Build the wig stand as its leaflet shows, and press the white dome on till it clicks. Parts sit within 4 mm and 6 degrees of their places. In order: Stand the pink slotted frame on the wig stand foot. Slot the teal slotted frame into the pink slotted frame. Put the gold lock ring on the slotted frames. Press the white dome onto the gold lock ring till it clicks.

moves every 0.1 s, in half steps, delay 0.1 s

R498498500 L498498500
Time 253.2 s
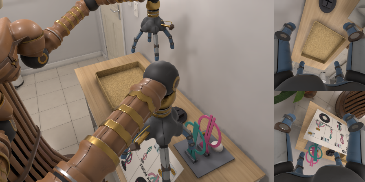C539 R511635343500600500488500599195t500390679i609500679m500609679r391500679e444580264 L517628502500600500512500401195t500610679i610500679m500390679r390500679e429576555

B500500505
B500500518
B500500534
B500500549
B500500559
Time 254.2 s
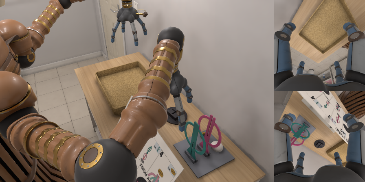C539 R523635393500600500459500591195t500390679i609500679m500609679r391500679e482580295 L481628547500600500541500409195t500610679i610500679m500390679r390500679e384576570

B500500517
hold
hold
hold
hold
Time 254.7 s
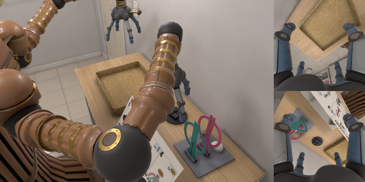C539 R524635401500600500454500589195t500390679i609500679m500609679r391500679e489580304 L475628552500600500545500411195t500610679i610500679m500390679r390500679e373576571

hold
R509498499500502500500t500504500i496500500m500496500r504500500
R523500496500504500500t500509500i491500500m500491500r509500500
R535502492500510500500t500512500i488500500m500488500r512500500
R544502491500518500500t500510500i489500500m500489500r511500500
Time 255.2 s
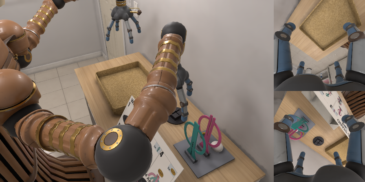C539 R528635400500600500457500590186t500397679i603500679m500603679r397500679e489581304 L475628552500600500545500411195t500610679i610500679m500390679r390500679e373576571

R549502491501524498500t500507500i489500500m500489500r511500500e509498516
R550502492501526498500t500505500i489500500m500489500r511500500e509496516
R549500491501528498500t500505500i489500500m500489500r511500500e512498520
R548500493499528497500t500506500i489500500m500489500r511500500e513498522
R549502491499526497500t500507500i489500500m500489500r511500500e513500522
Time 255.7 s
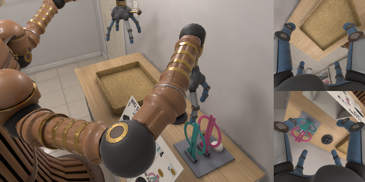C539 R542636398499600500480500598157t500409679i586500679m500586679r414500679e491580307 L475628552500600500545500411195t500610679i610500679m500390679r390500679e373576571

R549502491501526498500t500508500i489500500m500489500r511500500e515502523
R548502493501528498500t500509500i489500500m500489500r511500500e515504523
R548504493501528498500t500509500i489500500m500489500r511500500e516504525
R548504493501526498500t500509500i488500500m500488500r512500500e517504528
R549506491499526497500t500509500i488500500m500488500r512500500e515504527
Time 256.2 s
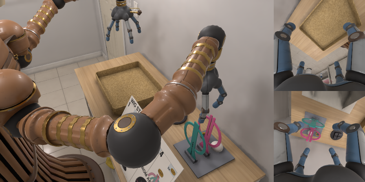C539 R557638396499600500506500600128t500422679i569500679m500570679r431500679e494580312 L475628552500600500545500411195t500610679i610500679m500390679r390500679e373576571

R547506490499528497500t500509500i488500500m500488500r512500500
R546508492501528498500t500511500i488500500m500488500r513500500
R546512492501524498500t500512500i487500500m500487500r513500500
R542516493501518498500t500512500i487500500m500487500r513500500
R527518496499512497500t500513500i493500500m500493500r506500500
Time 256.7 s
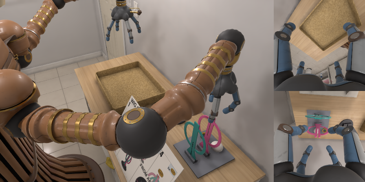C539 R571641394499600500531500595094t500438679i551500679m500551679r449500679e498582318 L475628552500600500545500411195t500610679i610500679m500390679r390500679e373576571

R511518498t500513500i494500500m500494500r506500500
R502510501t500513500i496500500m500496500e506502511
R498502499500500500500t500504499i492500498m500492498r508500498
Rt500511496i480500493m500480493r520500493
Rt500503499i498500499m500498499r503500499
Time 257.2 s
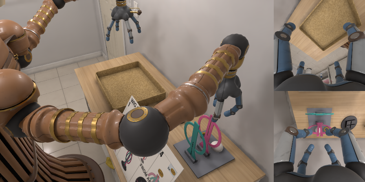C539 R574644393500600500535500594067t500454679i541500678m500541678r459500678e499584320 L475628552500600500545500411195t500610679i610500679m500390679r390500679e373576571

Rt500509498i492500497m500492497r508500497
Rt500498502i511500503m500511503r489500503
hold
Ri509500503m500509503r491500503
hold
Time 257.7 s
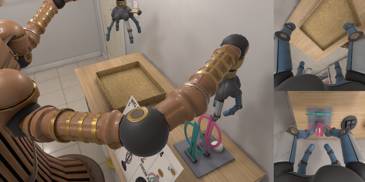C539 R574644393500600500535500594063t500458678i541500678m500541678r459500678e499584320 L475628552500600500545500411195t500610679i610500679m500390679r390500679e373576571

hold
R496498500
R496496500
R496496500
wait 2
R498510499t500503500i497500500m500497500r503500500
R497526501t500508500i492500500m500492500r508500500
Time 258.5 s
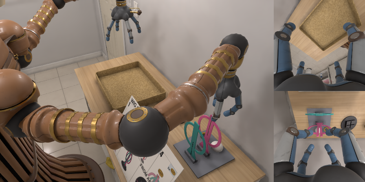C539 R574644393500600500535500594066t500457679i543500679m500543679r457500679e499584320 L475628552500600500545500411195t500610679i610500679m500390679r390500679e373576571

R497540501t500506500i495500500m500495500r505500500
R500546500t500508497i488500496m500488496r512500496
R498542499501500498500t500501500i498500500m500498500r502500500e507520503
R497532501t500503501i496500501m500496501r504500501
R497522501i499500502m500499502r501500502
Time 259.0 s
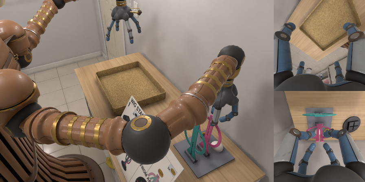C539 R574655393500600500535500594047t500466677i533500677m500533677r467500677e500589319 L475628552500600500545500411195t500610679i610500679m500390679r390500679e373576571

R496518500t500504501i497500501m500497501r503500501
R496510499t500511495i484500493m500484493r516500493
R498502499t500502499i498500499m500498499r502500499
Ri502500501m500502501r498500501
Rt500498502i504500503m500504503r496500503
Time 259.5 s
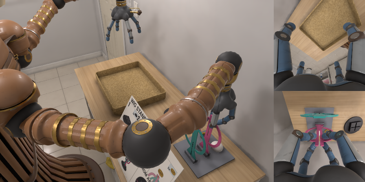C539 R574659394500600500535500594030t500474676i524500676m500524676r476500676e500592318 L475628552500600500545500411195t500610679i610500679m500390679r390500679e373576571

Rt500502502i499500502m500499502r501500502
Ri496500500m500496500r504500500
Rt500504500i495500500m500495500r505500500
Rt500506500i495500500m500495500r505500500
Rt500506500i495500500m500495500r505500500
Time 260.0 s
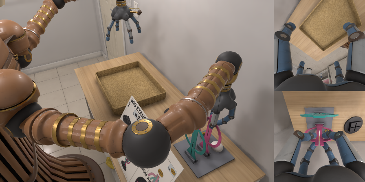C539 R574659394500600500535500594033t500474679i526500679m500526679r474500679e500592318 L475628552500600500545500411195t500610679i610500679m500390679r390500679e373576571

Rt500505500i495500500m500495500r505500500
Rt500506500i495500500m500495500r506500500
Rt500506500i495500500m500495500r505500500
Rt500506500i494500500m500494500r506500500
Rt500506500i494500500m500494500r506500500
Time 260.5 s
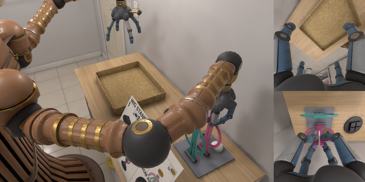C539 R574659394500600500535500594016t500483679i519500679m500519679r482500679e500592318 L475628552500600500545500411195t500610679i610500679m500390679r390500679e373576571

Rt500506500i494500500m500494500r506500500
Rt500501499i494500499m500498499r501500499
Rt500507496i491500495m500490495r510499495
Rt500518488i476500484m501474483r526499483
Rt500528481i464501471m501461470r539499470
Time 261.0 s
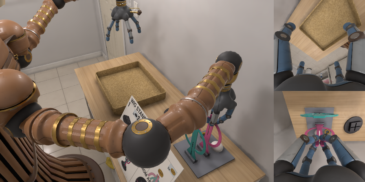C539 R574659394500600500535500594008t500487679i513500680m499515680r485501680e500592318 L475628552500600500545500411195t500610679i610500679m500390679r390500679e373576571

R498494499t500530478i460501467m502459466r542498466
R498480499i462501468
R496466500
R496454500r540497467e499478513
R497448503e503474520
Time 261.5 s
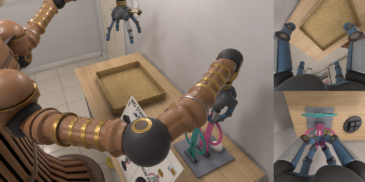C539 R574656394500600500535500594002t500490678i510499678m499512678r488502678e500590318 L475628552500600500545500411195t500610679i610500679m500390679r390500679e373576571

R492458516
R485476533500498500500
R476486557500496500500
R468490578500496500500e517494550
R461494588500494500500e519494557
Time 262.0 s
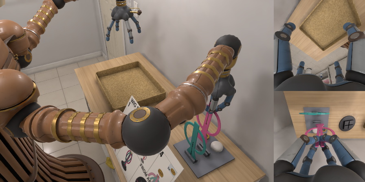C539 R571647401500600500533500594002t500490678i510499678m499512678r488502678e501586323 L475628552500600500545500411195t500610679i610500679m500390679r390500679e373576571

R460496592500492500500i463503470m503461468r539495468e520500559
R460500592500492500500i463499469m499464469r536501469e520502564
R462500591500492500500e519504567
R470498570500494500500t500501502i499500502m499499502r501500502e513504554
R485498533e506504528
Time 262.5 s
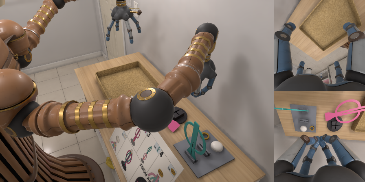C539 R561646427500600499527500596000t500491677i509500677m500509677r491500677e505584338 L475628552500600500545500411195t500610679i610500679m500390679r390500679e373576571

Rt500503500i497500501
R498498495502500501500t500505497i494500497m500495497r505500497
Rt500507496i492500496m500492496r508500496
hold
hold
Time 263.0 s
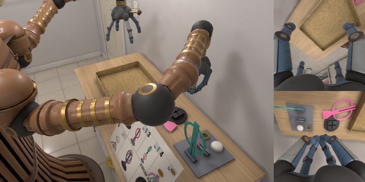C539 R559646431500600500526500597003t500489680i511500680m500512680r489500680e505584341 L475628552500600500545500411195t500610679i610500679m500390679r390500679e373576571

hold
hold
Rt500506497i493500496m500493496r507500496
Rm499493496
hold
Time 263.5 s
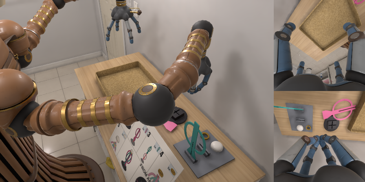C539 R559646431500600500526500597002t500489680i511500680m500512680r489500680e505584341 L475628552500600500545500411195t500610679i610500679m500390679r390500679e373576571

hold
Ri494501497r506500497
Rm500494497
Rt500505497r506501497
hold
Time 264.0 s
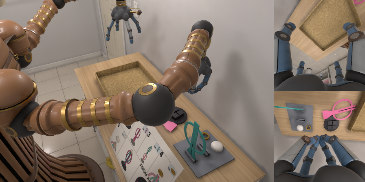C539 R559646431500600500526500597002t500490680i511501680m500512680r489501680e505584341 L475628552500600500545500411195t500610679i610500679m500390679r390500679e373576571

Rm500494496
R496498500i495501496
R484498509t500497499i502500498m500502498r498500498
R467498519t500479502i518500500m500517500r482500500
R444502534500496500500t500473500i528500500m500528500r467500502
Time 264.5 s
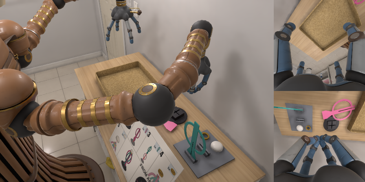C539 R558646432500600500526500597004t500489680i512501679m500512679r488501680e505584341 L475628552500600500545500411195t500610679i610500679m500390679r390500679e373576571

R424504546500494500500t500473499i528500500m500528500r471500500e503496520
R415512553500492500500i519500500e503496525
R414520555500492500500i509500500m500508500r494500499e507504531
R418532552499492502500e509514531
R424542547501490503500e511522532
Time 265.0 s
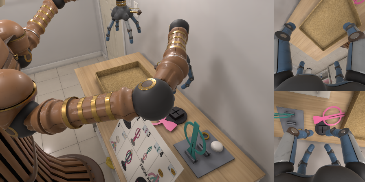C539 R538650445501600499520500598064t500458679i542501679m500542678r458501679e506582345 L475628552500600500545500411195t500610679i610500679m500390679r390500679e373576571

R431556544502490501500i499499500r501499500e512530530
R439566536502492501500t500501500e514536531
R450578528501490503500e514544529
R462588520502490501500e513550527
R473596515502492501500e512558518
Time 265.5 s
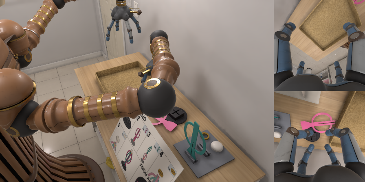C539 R520667456500600499511501599064t500458679i542500679m500542679r458500679e509590353 L475628552500600500545500411195t500610679i610500679m500390679r390500679e373576571

R482598508502492501500e511560515
R490598503502492501500e509558514
R496592499500492500500e508558514
R499570497e505544510
R499546497
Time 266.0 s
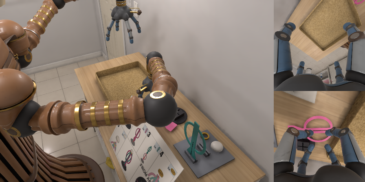C539 R516694459500600499503501600064t500459679i542500679m500542679r458500679e511605357 L475628552500600500545500411195t500610679i610500679m500390679r390500679e373576571

R499522497
R499508497
R499502497
hold
hold
